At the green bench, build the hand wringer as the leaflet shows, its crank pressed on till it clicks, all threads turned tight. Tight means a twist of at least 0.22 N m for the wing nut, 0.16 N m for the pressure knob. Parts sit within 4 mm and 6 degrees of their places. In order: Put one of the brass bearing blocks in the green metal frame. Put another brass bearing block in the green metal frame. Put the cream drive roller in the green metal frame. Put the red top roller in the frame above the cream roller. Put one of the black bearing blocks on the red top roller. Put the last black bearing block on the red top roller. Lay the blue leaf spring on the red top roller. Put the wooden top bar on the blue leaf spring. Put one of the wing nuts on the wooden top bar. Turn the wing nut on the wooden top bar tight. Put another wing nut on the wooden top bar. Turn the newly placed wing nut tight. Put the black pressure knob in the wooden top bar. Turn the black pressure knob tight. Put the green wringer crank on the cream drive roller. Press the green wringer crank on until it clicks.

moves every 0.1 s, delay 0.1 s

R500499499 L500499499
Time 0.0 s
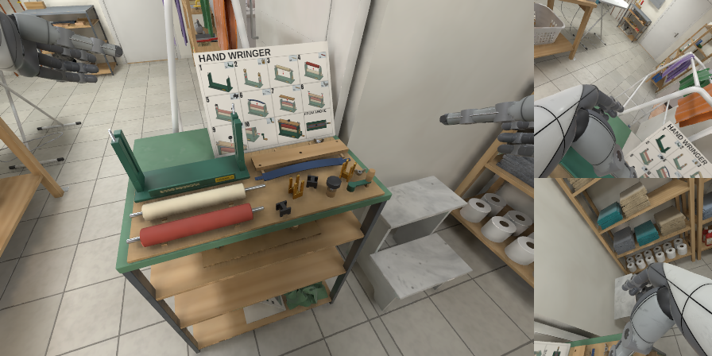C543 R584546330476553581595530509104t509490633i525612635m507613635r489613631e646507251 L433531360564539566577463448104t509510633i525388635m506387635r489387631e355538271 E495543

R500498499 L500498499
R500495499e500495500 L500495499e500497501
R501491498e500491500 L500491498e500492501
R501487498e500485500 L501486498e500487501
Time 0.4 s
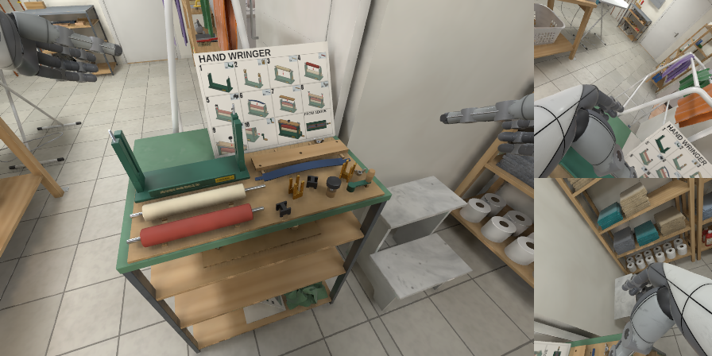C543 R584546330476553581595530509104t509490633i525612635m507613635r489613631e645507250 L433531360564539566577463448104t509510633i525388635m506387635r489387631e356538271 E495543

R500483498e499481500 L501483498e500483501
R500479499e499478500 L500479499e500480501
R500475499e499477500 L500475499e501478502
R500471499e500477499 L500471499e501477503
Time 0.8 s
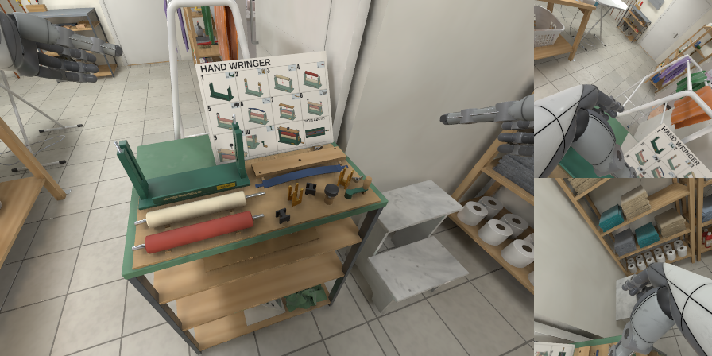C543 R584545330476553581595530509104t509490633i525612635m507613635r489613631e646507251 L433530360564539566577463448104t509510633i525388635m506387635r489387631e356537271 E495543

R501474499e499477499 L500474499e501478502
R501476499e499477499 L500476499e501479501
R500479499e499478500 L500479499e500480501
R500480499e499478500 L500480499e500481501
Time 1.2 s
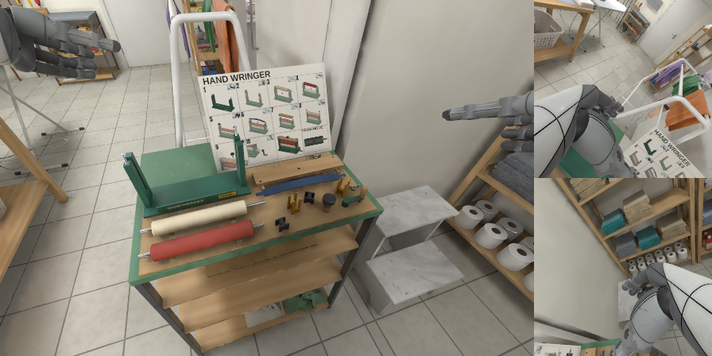C543 R584544330476553581595530509104t509490633i525612635m507613635r489613631e646508250 L433529360564539566577463448104t509510633i525388635m506387635r489387631e356538272 E495543

R500479498e500479500 L500479499e500481501
R501478498e500478500 L500478499e500480501
R501478498e500476500 L500477498e500478501
R501477499e499475500 L500477498e500477500
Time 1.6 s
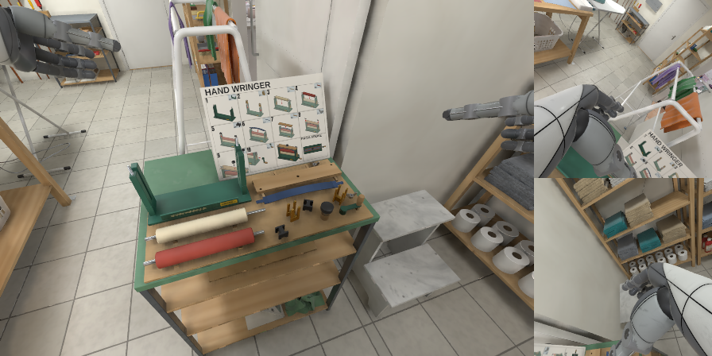C543 R584544329476553581595530509104t509490633i525612635m507613635r489613631e646509250 L433529360564539566577463448104t509510633i525388635m506387635r489387631e356538272 E495543

R500476499e499475500 L500476499e500477501
R500475499e499475500 L500475499e501478502
R500477499e499475500 L500477499e500478501
R500476498e499476499 L500477499e500478501
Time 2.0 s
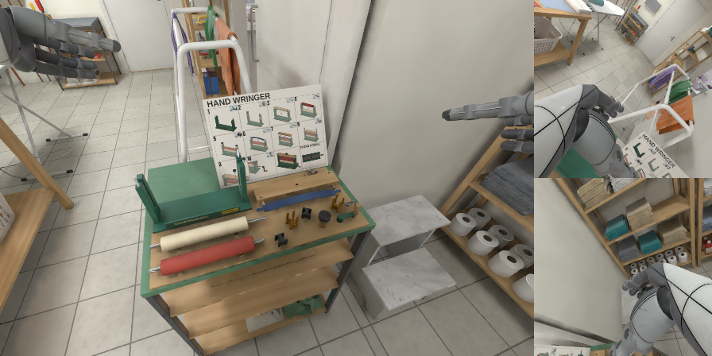C543 R584544330476553581595530509104t509490633i525612635m507613635r489613631e646509250 L433529360564539566577463448104t509510633i525388635m506387635r489387631e356538272 E495543

R500477498e499477499 L500478498e500479501
R501478498e499478500 L500478498e500480501
R501478499e499477500 L500477499e500479501
R500479499e499477500 L500478499e500479501
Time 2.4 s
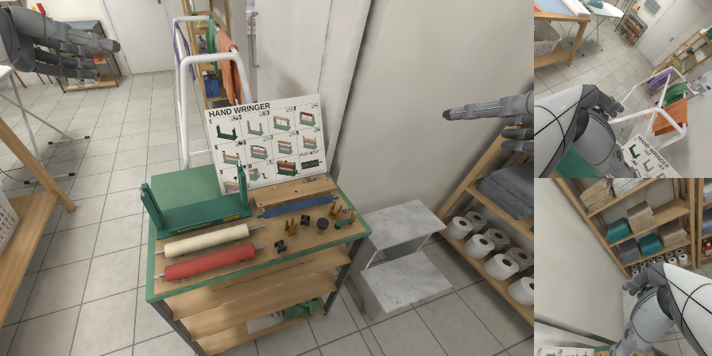C543 R584544329476553581595530509104t509490633i525612635m507613635r489613631e646508250 L433529360564539566577463448104t509510633i525388635m506387635r489387631e356538271 E495543

R500479499e499477500 L500479499e500480501
R500479498e499478500 L500479498e500480501
R501478498e500478500 L500478498e501480502
R501477498e499476500 L501476498e501479502
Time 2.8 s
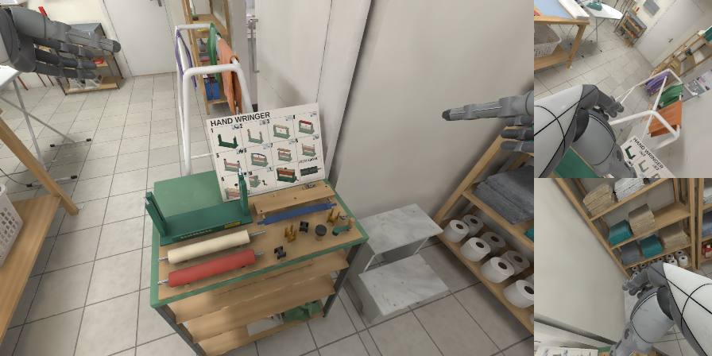C543 R584544329476553581595530509104t509490633i525612635m507613635r489613631e646507250 L433529360564539566577463448104t509510633i525388635m506387635r489387631e356537271 E495543

R501476499e499475500 L501476499e501477502
R500477499e498475500 L500477499e500478501
R500477499e499476499 L500478499e500479501
R500478498e499477499 L500478498e500479501
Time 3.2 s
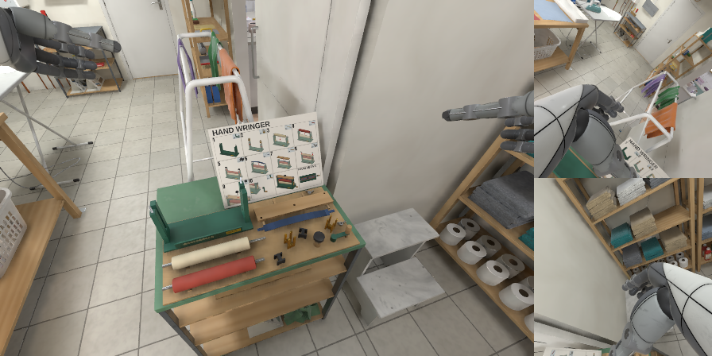C543 R584544330476553581595530509104t509490633i525612635m507613635r489613631e646507250 L433529360564539566577463448104t509510633i525388635m506387635r489387631e356537271 E495543

R500478498e499477500 L500477498e500479501
R501480498e499477500 L500479498e500480501
R501482499e499476500 L500482499e500481500
R500486499e499479500 L500487499e499484500
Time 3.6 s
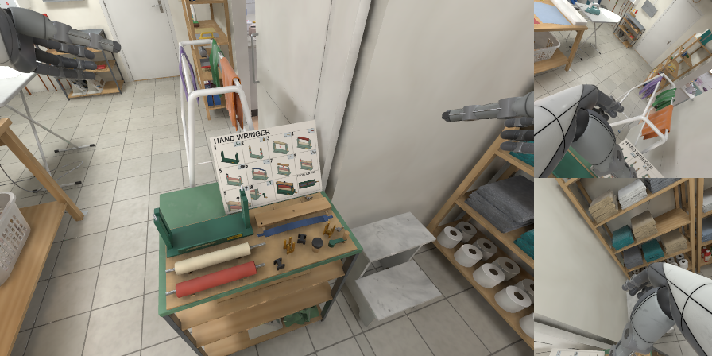C543 R584545329476553581595530509104t509490633i525612635m507613635r489613631e646508250 L433530360564539566577463448104t509510633i525388635m506387635r489387631e356538271 E495543

R500491498e499486500 L500491499e500490500
hold
hold
hold
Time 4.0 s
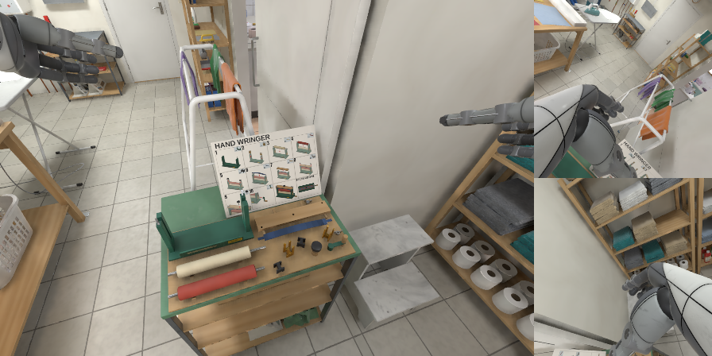C543 R584546329476553581595530509104t509490633i525612635m507613635r489613631e646507250 L433531360564539566577463448104t509510633i525388635m506387635r489387631e355538271 E495543

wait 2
B500498507
B499495521
B498491538
B498488552
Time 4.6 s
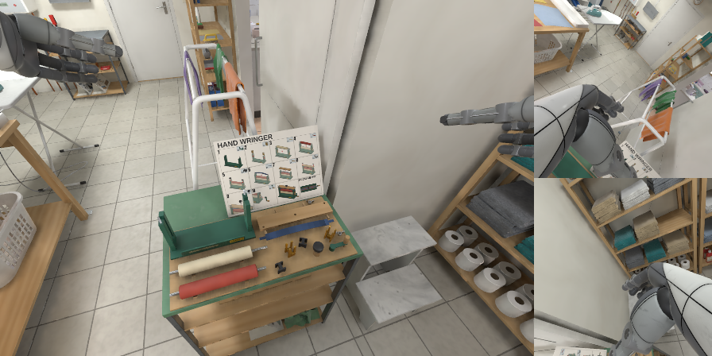C543 R584546329476553581595530509104t509490633i525612635m507613635r489613631e646507250 L433531360564539566577463448104t509510633i525388635m506387635r489387631e356538271 E495543

B498485563
B498484570
B497483573
B497483572
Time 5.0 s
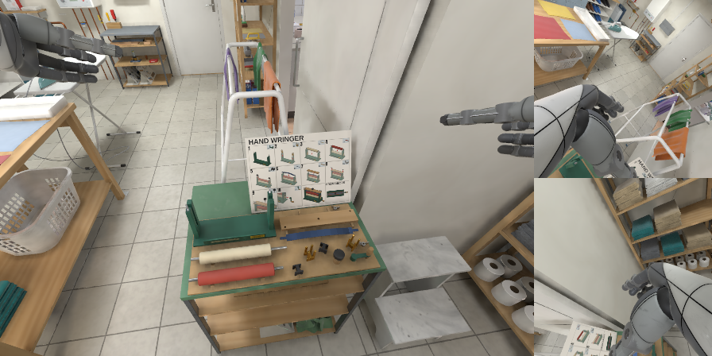C543 R584546329476553581595530509104t509490633i525612635m507613635r489613631e646507250 L433531360564539566577463448104t509510633i525388635m506387635r489387631e355538271 E495543

L500499498 B497484567
B498487557
B499490544
B499494529
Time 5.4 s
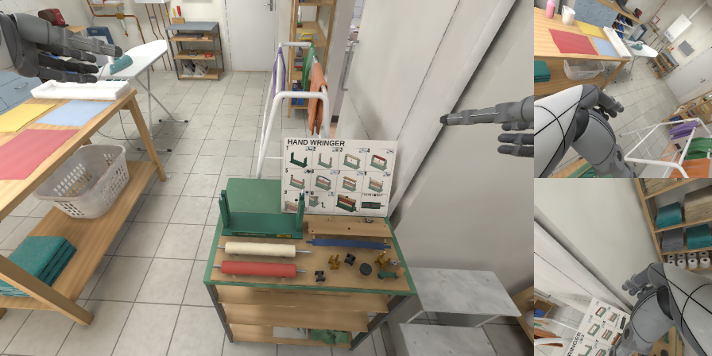C543 R584546329476553581595530509104t509490633i525612635m507613635r489613631e645507250 L433531360564539566577463448104t509510633i525388635m506387635r489387631e355538271 E495543

hold
hold
hold
hold
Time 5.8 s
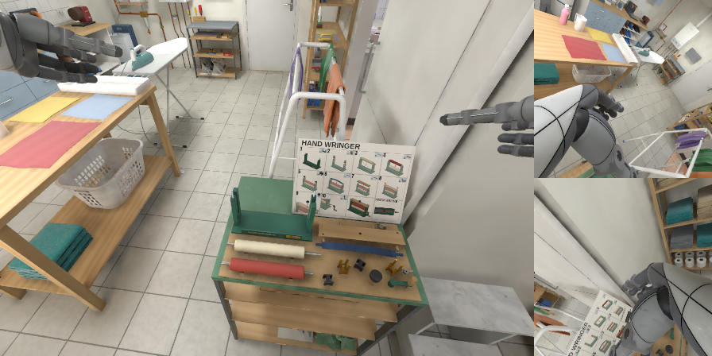C543 R584546329476553581595530509104t509490633i525612635m507613635r489613631e646507250 L433531360564539566577463448104t509510633i525388635m506387635r489387631e355538271 E495543

hold
hold
E491506
E471519
E452533
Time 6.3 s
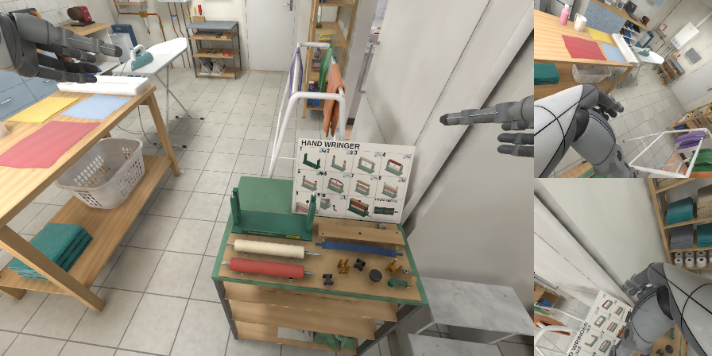C543 R583546330476553581595530509104t509490633i525612635m507613635r489613631e645507251 L432531360563539567577463448104t509510633i525388635m506387635r489387631e355538270 E495543

E448535
E463526
hold
hold
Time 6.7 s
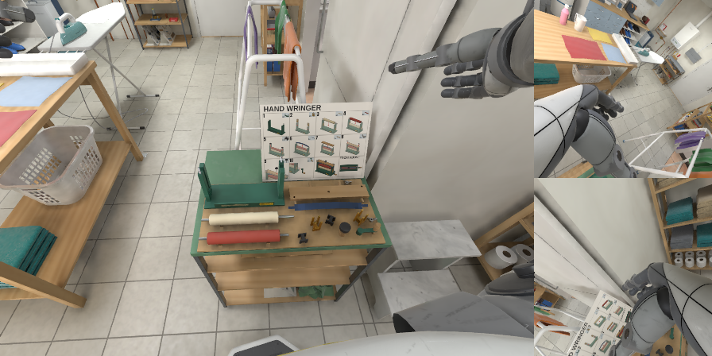C550 R564544344461553575592530526104t509490633i525612635m507613635r489613631e639505278 L410529346550539577585463463104t509510633i525388635m506387635r489387631e351535244 E484551

hold
hold
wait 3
R499502498499499501500
R495507498497498504500
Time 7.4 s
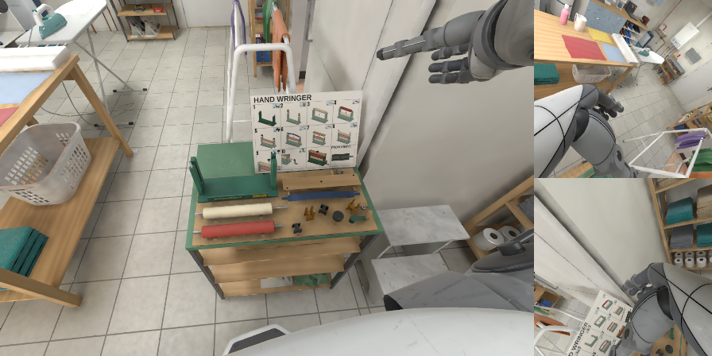C551 R561543346459553574591530529104t509490633i525612635m507613635r489613631e638505282 L407528344548539578586463465104t509510633i525388635m506387635r489387631e350535240 E483552

R490514497494497508500
R485520496491497513500
R479525494488496518500
R473528492485495522500
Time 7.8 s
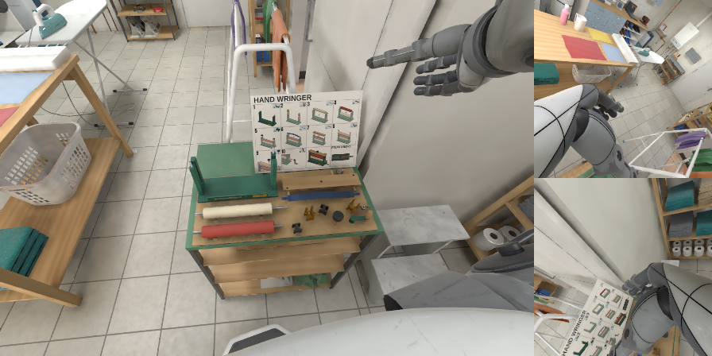C551 R555550345449553568585545528104t509490633i525612635m507613635r489613631e639508284 L407528344548539578586463465104t509510633i525388635m506387635r489387631e350535240 E483552

R468528489482495527500
R463526486479497532500
R459522484477499536500
R457515484475501540500e508529510
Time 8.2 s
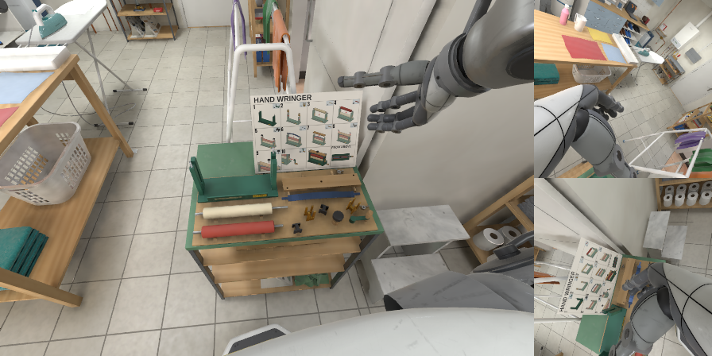C552 R542560341430546554563575518104t509490633i525612635m507613635r489613631e641513286 L407528344548539578586463465104t509510633i525388635m506387635r489387631e350535240 E483552

R457507487472505544500e510538513
R459499494470509547500e509541514
R466493504469513548500e508541511
R475489515468518548500e507544510
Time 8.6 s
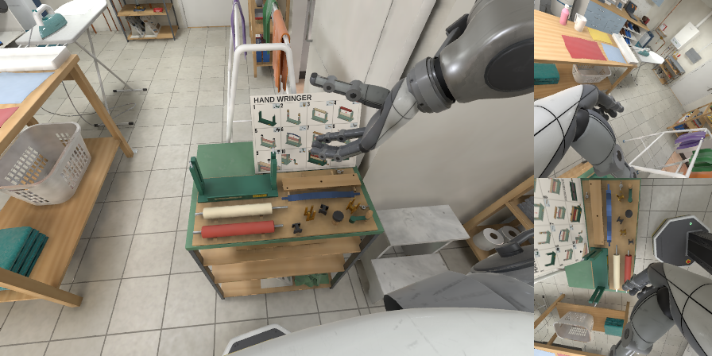C551 R524563336414517548509598481104t509490633i525612635m506613635r489613631e644524290 L407528344548539578586463466104t509510633i525388635m506387635r489387631e350535240 E483552

R486489527466523548500e506544508
R498495539465528547500e505545507
R512506549465532544500
R524521554465535540500e501545504
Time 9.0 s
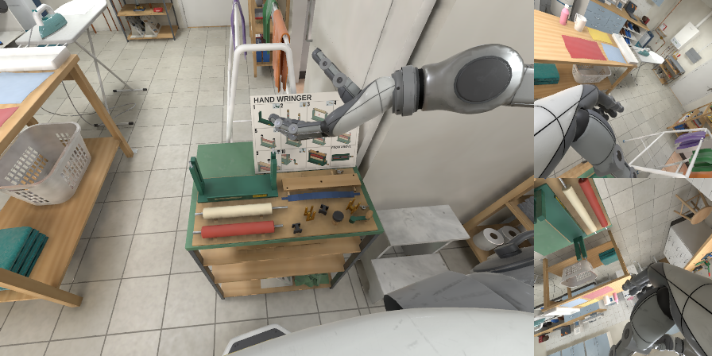C552 R518558348432492573440562450104t509490633i525612635m506613635r489613631e646539293 L407528344548539578586463465104t509510633i525388635m506387635r489387631e350535240 E483552

R535537554465538536500e501544501
R544553549466540531500e499541500
R549568540468541526500e499539499
R552576527470540521500e496535499
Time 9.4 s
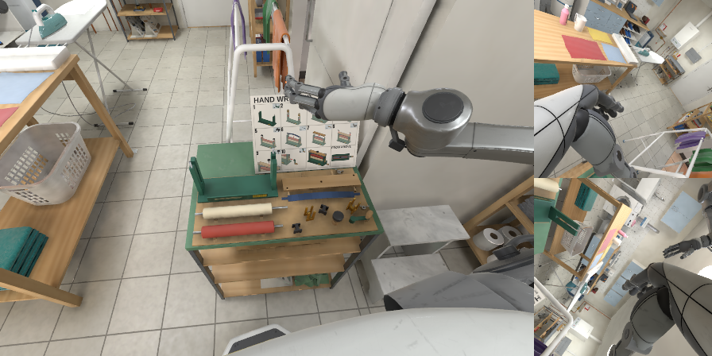C552 R533573371478512597402500478104t509490633i525612635m506613635r489613631e647556293 L407528344548539578586463465104t509510633i525388635m506387635r489387631e350535240 E483552

R552583514471539516500e496532499
R550583501473536511500e495530498
R546580489475534506500e496528498
R542574480478530503500e495526497
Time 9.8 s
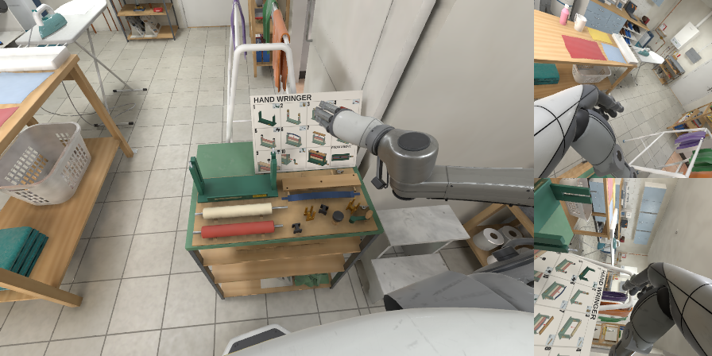C552 R555607378521550584409478535104t509490633i525612635m506613635r489613631e646569292 L407528344548539578586463465104t509510633i525388635m506387635r489387631e350535240 E483552

R536564476481526501500e495522498
R530553474484522499500e495519499
R523541475487518498500e495516500
R517530479490513498500e496512500
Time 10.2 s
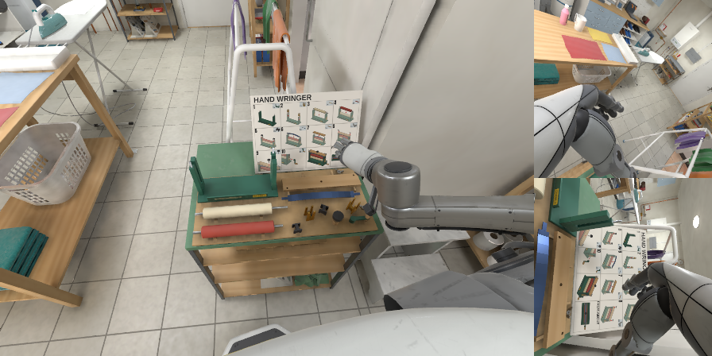C552 R573637367547572552432493573104t509490633i525612635m506613635r489613631e644578290 L407528344548539578586463465104t509510633i525388635m506387635r489387631e350535240 E483552

R511520485493509498500e497509501
R506510492
R502502497499502499500
hold
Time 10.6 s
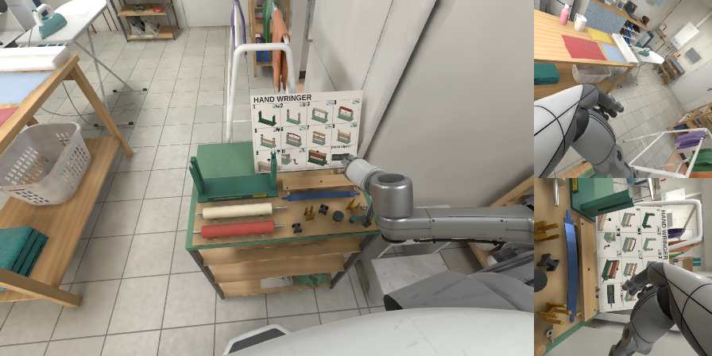C552 R577644362553574541439500580104t509490633i525612635m506613635r489613631e643580290 L407528344548539578586463465104t509510633i525388635m506387635r489387631e350535240 E483552

hold
hold
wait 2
R500498498
hold
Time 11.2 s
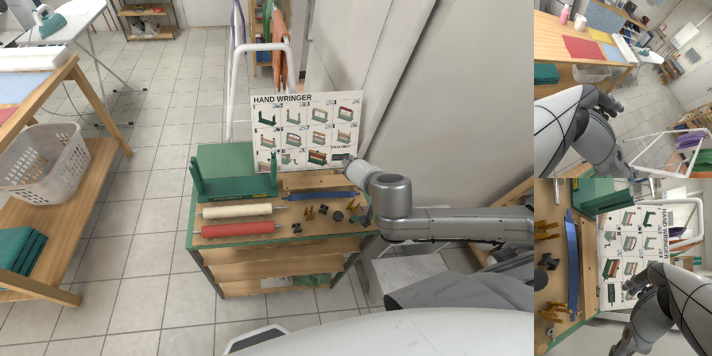C552 R577644362554574540440500580104t509490633i525612635m506613635r489613631e643581290 L407528344548539578586463465104t509510633i525388635m506387635r489387631e350535240 E483552

hold
hold
R499505498t500503501i500497501m500497500r500497500
R499513497t501506501i500494501m500493500r500493500
R498524496t501509500i500491500m500490500r500491500
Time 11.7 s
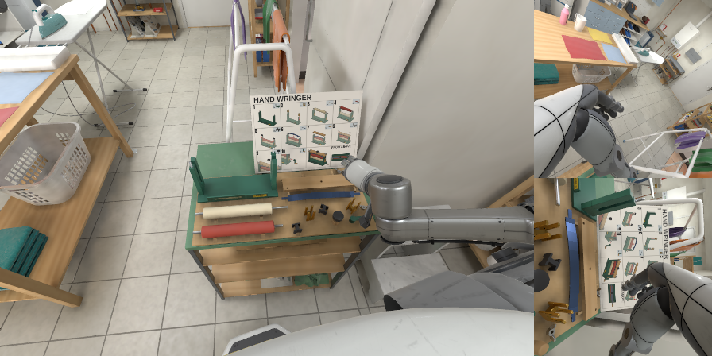C552 R577645362554574540440500580103t509491633i525611635m506611635r489611631e643581290 L407528344548539578586463465104t509510633i525388635m506387635r489387631e350535240 E483552

R497532495t502510500i500490500m500489500r500490500
R497536494t502509500i500491499m500489500r500490500
R497535493t502510500i500491500m500490500r500489500e491523494
R497527494t502510500i500490500m500490500r500489500e493516497
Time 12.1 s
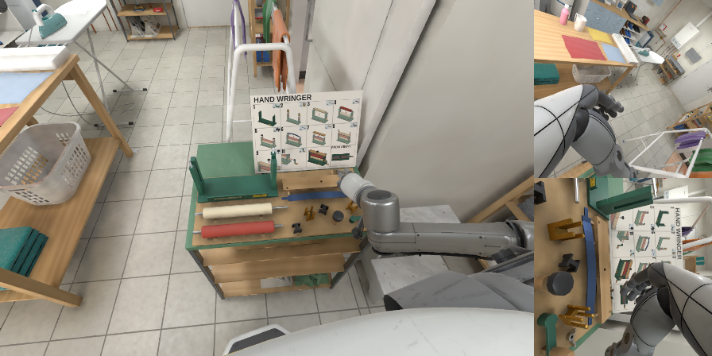C552 R576659360554574540440500580078t511504634i525598635m506597635r489598631e640591287 L407528344548539578586463465104t509510633i525388635m506387635r489387631e350535240 E483552

R498518496t502510500i500489500m500489500r500489500
R499509498t502510500i500489500m500489500r500489500
Rt502510500i500490500m500494500r500494500
Rt501508500i500495500m500495500r500495500
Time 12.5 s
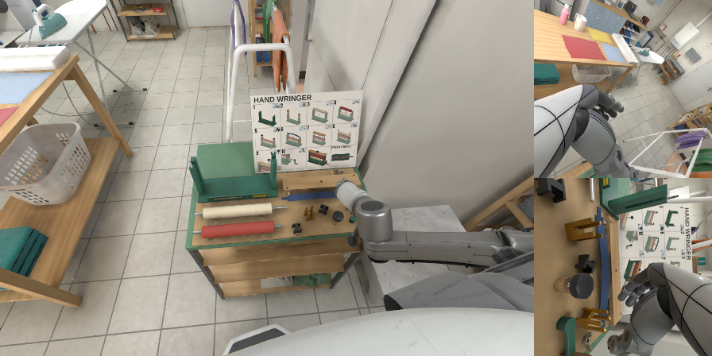C552 R575666359554574540440500580049t513518634i525583636m506583635r489584631e638596286 L407528344548539578586463465104t509510633i525388635m506387635r489387631e350535240 E483552

Rt500502500i500496500m500496500r500496500
Rt500498500i500499500m500499500
R501500499t500507499i500494499m500498499
R502503500t500502500i500499500m500499500
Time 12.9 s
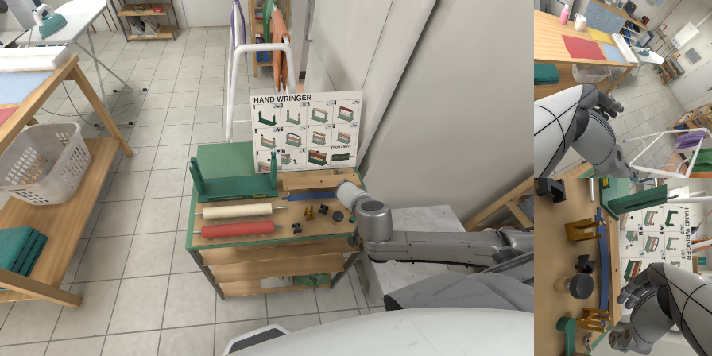C552 R575666359554574540440500580044t514520634i525579636m506581635r489580631e638596286 L407528344548539578586463465104t509510633i525388635m506387635r489387631e350535240 E483552

R503507501t500508499i500496499m500497499
R504512502t500498500i500503500m500500501
R506516503i500502500
R506517503
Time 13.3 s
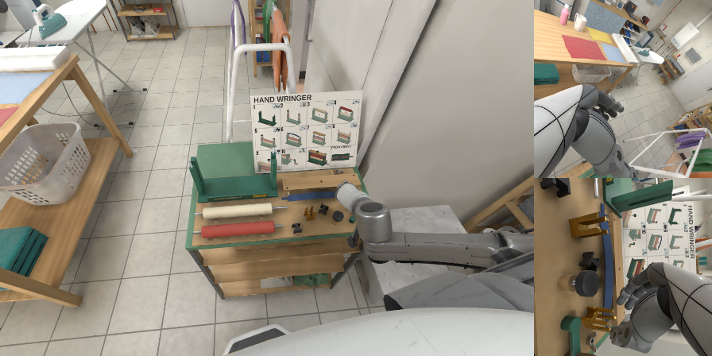C552 R576670360554574540440500580037t514525633i525577635m506579635r489580631e638597285 L407528344548539578586463465104t509510633i525388635m506387635r489387631e350535240 E483552

R505515503
R503511502
R502507501
hold
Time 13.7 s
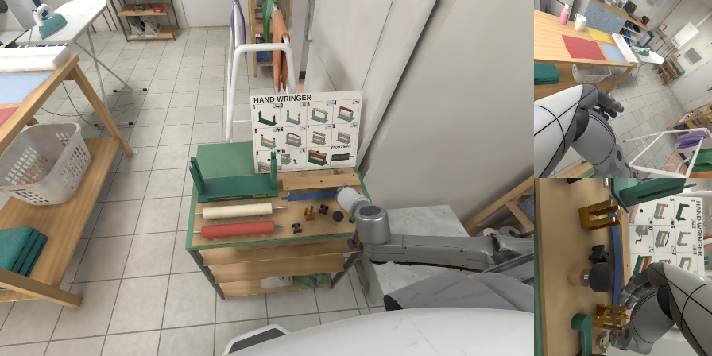C552 R578676361554574540440500580040t514523634i525579635m506580636r489580631e636600284 L407528344548539578586463465104t509510633i525388635m506387635r489387631e350535240 E483552

R501500499
hold
Rt500502500i500497500m500496499r500496500
Rt501506501i500494501m500492500r500493500
Rt501509501i500491501m500489500r500490500
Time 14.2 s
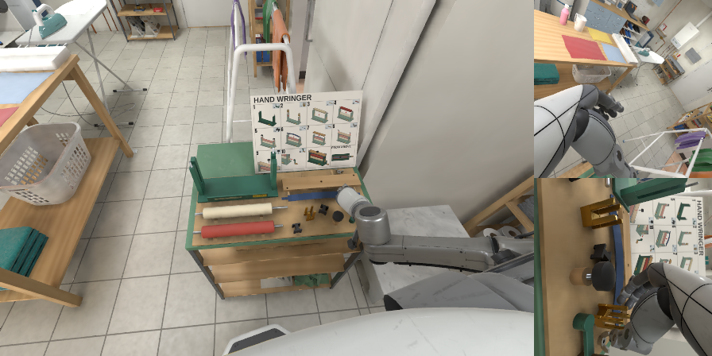C552 R578676361554574540440500580038t514523634i525577635m506577635r489578631e636600284 L407528344548539578586463465104t509510633i525388635m506387635r489387631e350535240 E483552

Rt501508501i500495500m500495500r500495500
Rt501504500i500495500m500496500r500496500
Ri500497499r500497500
Rt500507498i500494499m500497499r500493500
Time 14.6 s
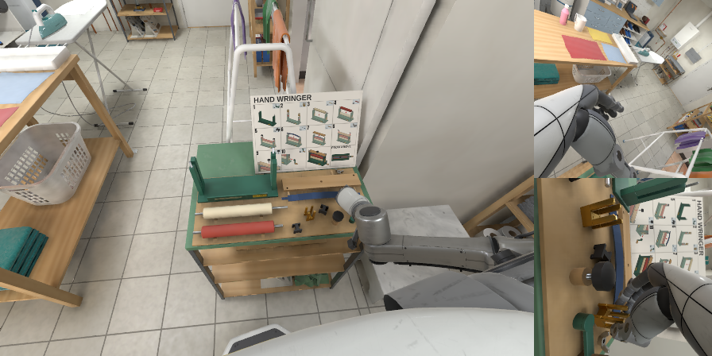C552 R578676361554574540440500580023t515531635i525570636m506570636r489570631e636600284 L407528344548539578586463465104t509510633i525388635m506387635r489387631e350535240 E483552

Rt501513496i499491497m500496498
Rt501512496i499493498
Rt501511497i499492498m500495499r500497500
Rt500510498
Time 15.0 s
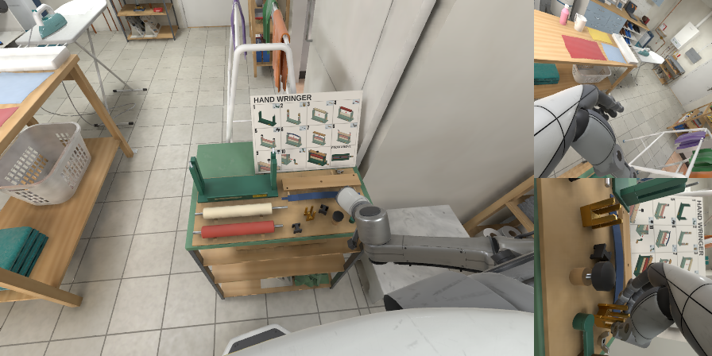C552 R578676361554574540440500580020t516533634i525568635m506569635r489564631e636600284 L407528344548539578586463465104t509510633i525388635m506387635r489387631e350535240 E483552

R500497499t501519494i499487496m500492497
R500492499t503528490i498483494m500490496
R500483500t502525491i498485495m500491496
R499471500t502523492e507483507
